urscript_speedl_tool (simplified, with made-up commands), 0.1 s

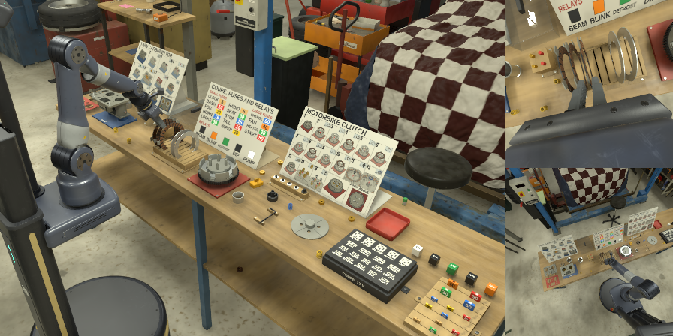R -386 934 1775, 35 87 35, 71 0 -70, 15. Base. Camera 1099, 0 55 84, 100 0 0

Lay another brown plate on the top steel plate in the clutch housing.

speedl(in_tool([0.007, -0.001, 0.067, 0.00, 0.00, 0.00]), a=5)
rq_move(221)
set_base([0.000, 0.000, 0.00])
